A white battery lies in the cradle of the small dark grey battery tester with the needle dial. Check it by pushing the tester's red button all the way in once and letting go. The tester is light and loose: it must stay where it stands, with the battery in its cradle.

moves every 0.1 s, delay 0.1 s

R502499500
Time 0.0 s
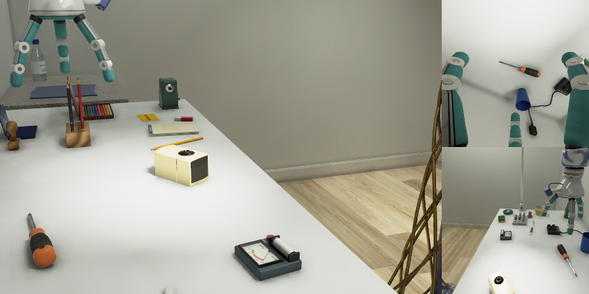C518 R434532447500600500529500404142t500418647i571541647m429541647e487447485

Rt500508503i497498502m503498502
Rt500537510i482492507m517490507
Rt500569507i462482510m536479510
Rt500591489i451476507m547472507
Rt500579476i456478502m543475502
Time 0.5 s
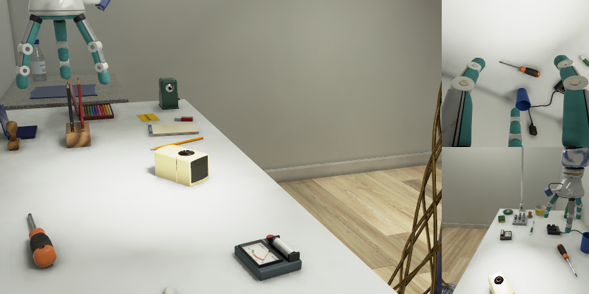C518 R434532447500600500529500404103t500452656i556534653m443533653e487447485

Rt500546478i473486499m526484499
Rt500518488i494497500m506496500
Rt500505496i498499499m502499499
R501499499t500494505i495496492m504498491
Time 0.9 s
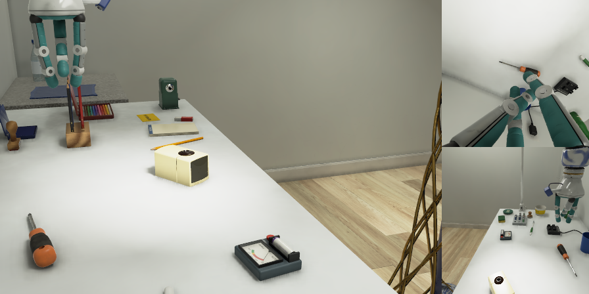C518 R434532447500600500529500404031t500529634i516514656m482510656e487447485

Rt500480511i495493473m507497474
Rt500474512i500495459m501500458
Rt500477509i506500462m495503463
Rt500485506i504504477
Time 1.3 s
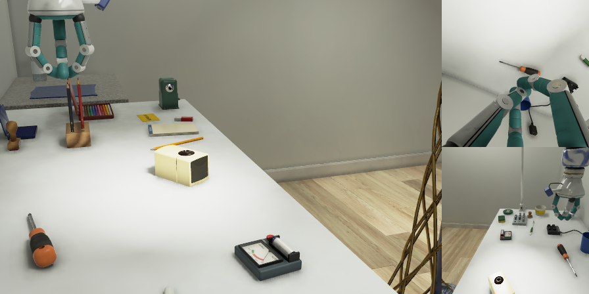C518 R434532447500600500529500404014t500519639i512505634m488505634e487446485

Rt500491503i503503489m498503490
R502499500t500497501i503502497m498502496
Rt500497501i501501497m499501498
R508501498
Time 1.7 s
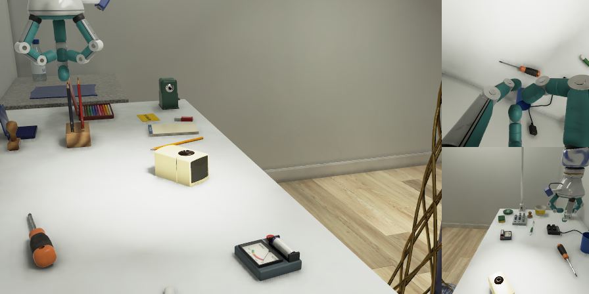C518 R434532447500600500529500404009t500502646i516509610m484509609e487446485

R518504495
R530507491
R539509488
R546511487
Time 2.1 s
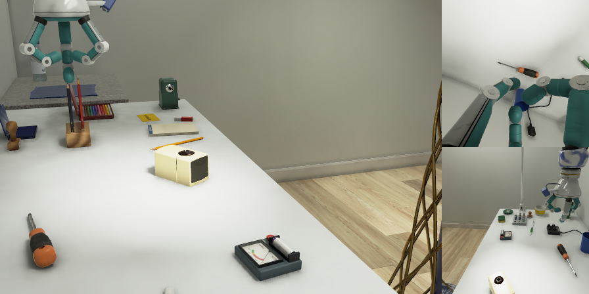C518 R438533446500600500529500404009t500500647i516509608m483510608e491451485

R547511485
R551513485
R553515484
R555515482
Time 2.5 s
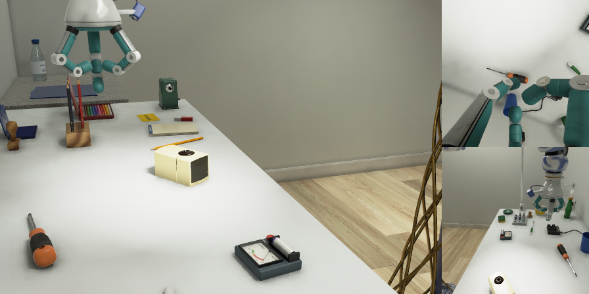C518 R452537441500600500529500404009t500500647i516509608m483510608e504462482

R559518483
R562519482
R564521481
R567523479
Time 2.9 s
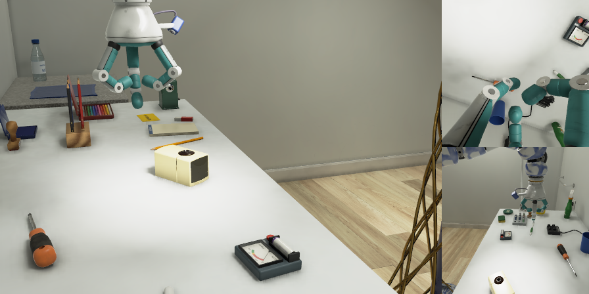C518 R469542436500600499529500404009t500500647i516509608m483510608e523471475

R566524480
R567527480
R565529481
R564531481
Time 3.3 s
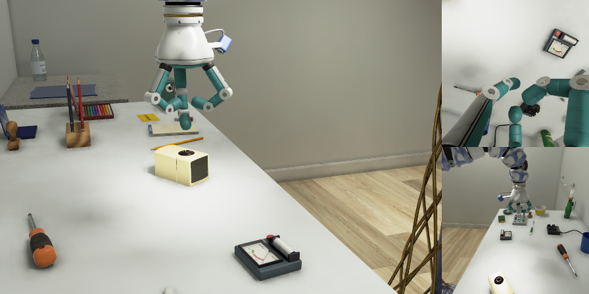C518 R489550429500600499529499404009t500500647i516509608m483510608e544479466

R563534482
R559538484
R552539485
R542540488
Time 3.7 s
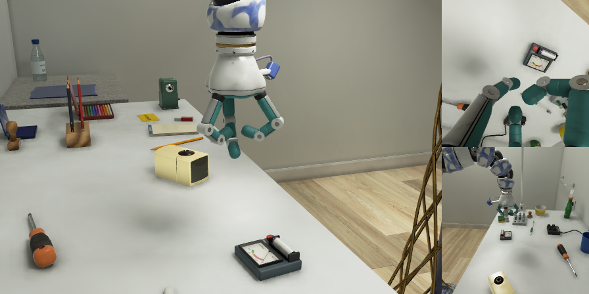C518 R509560423500600500529500404009t500500647i516509608m483510608e562485462

R530537491
R519531495
R511525497
R506515498
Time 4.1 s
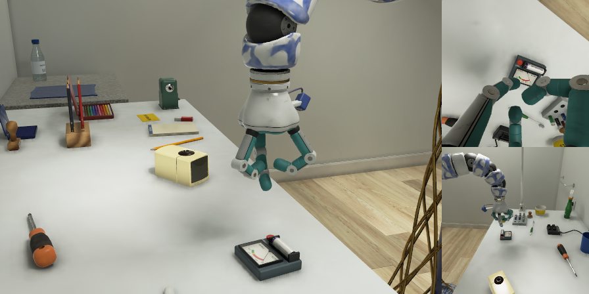C518 R520572420500600500529500404009t500500647i516509608m483510608e570492462

hold
hold
hold
hold
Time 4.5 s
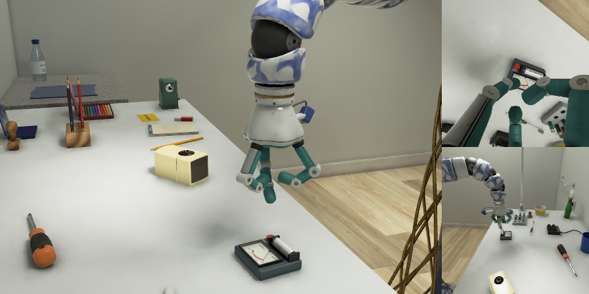C518 R521576419500600500529500404009t500500647i516509608m483510608e570494462

hold
hold
R502499501
Re503508498
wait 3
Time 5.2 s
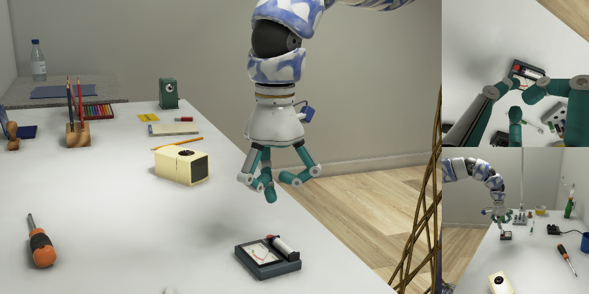C518 R521576420500600500529500404009t500500647i516509608m483510608e571495462

R500499499
hold
R500500499
R501508499
R501517498
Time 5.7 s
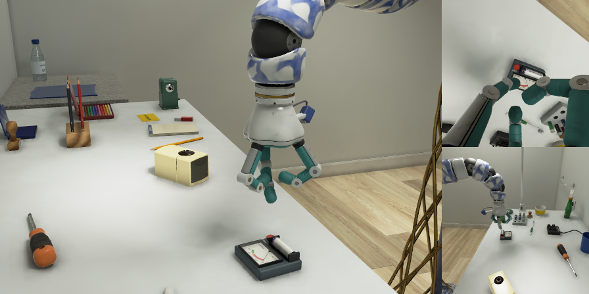C518 R521576420500600500529500404009t500500647i516509608m483510608e571496462

R501527498
R501533498
R501530499
R501524499
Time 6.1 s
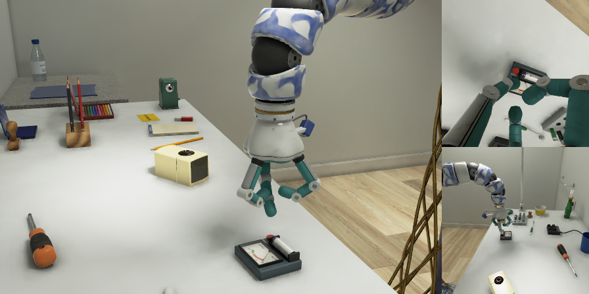C518 R521583419500600500529500404009t500500647i516509608m483510608e568499463

R502517500
R501513501
R500510502
R500508502
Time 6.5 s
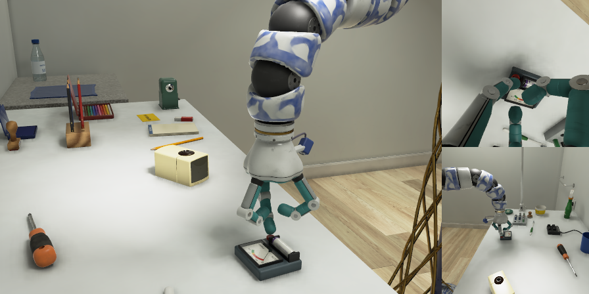C518 R521590419500600500529500404009t500500647i516509608m483510608e566502465

hold
hold
Rt500498501
hold
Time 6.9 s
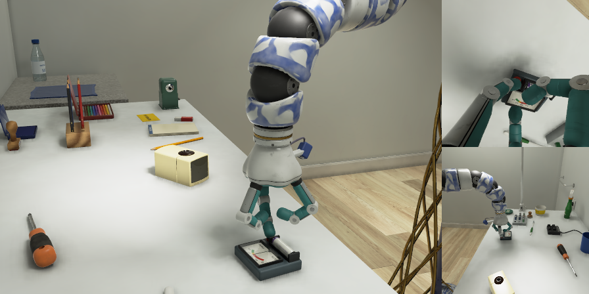C518 R521592419500600500529500404010t500502646i516509608m483510608e565503465

Rt500497502
hold
R501500500t500496502
R501493500t500496503
R501483500
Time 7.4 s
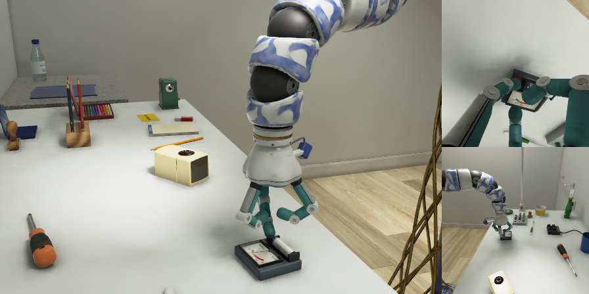C518 R521592419500600500529500404010t500502646i516509608m483510608e565503465

R501468500t500495503
R501454500t500499500
R502445499t500501499
R502443499t500502498
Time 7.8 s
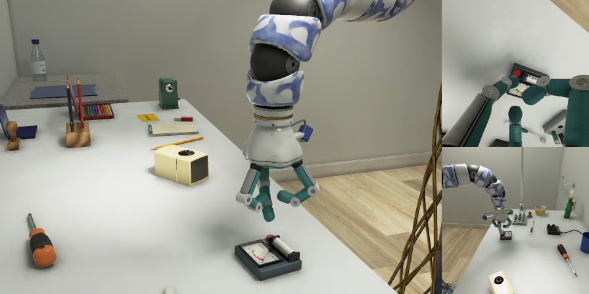C518 R521582419500600500529500404011t500498648i516509608m483510608e568500464

R502450499t500502499
R501460499
R502474499
hold
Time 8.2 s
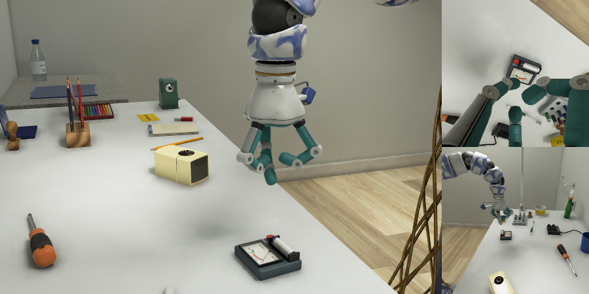C518 R521567419500600499529499404009t500500647i516509608m483510608e573492460

R501493500
hold
hold
hold
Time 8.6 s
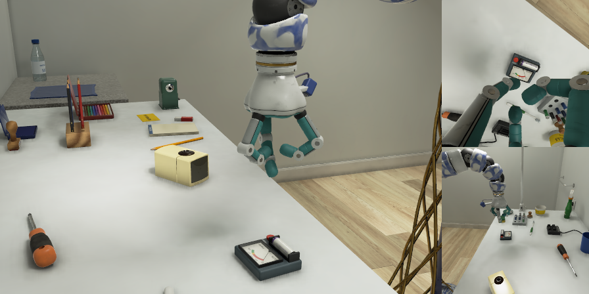C518 R521565419500600500529500404009t500500647i516509608m483510608e573491459

hold
hold
hold
hold
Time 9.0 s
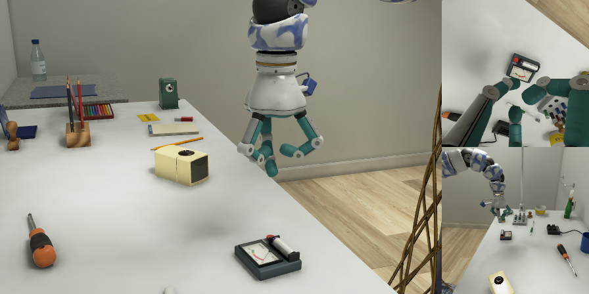C518 R521565419500600500529500404009t500500647i516509608m483510608e573491459

hold
hold
hold
hold
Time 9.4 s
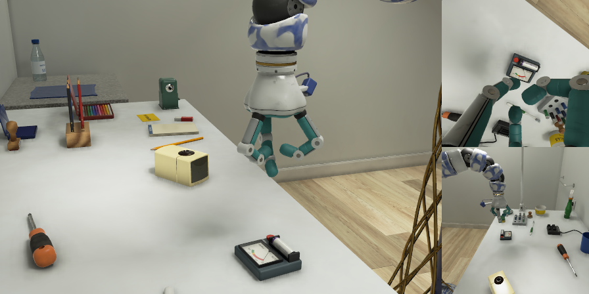C518 R521565419500600500529500404009t500500647i516509608m483510608e573491459

done
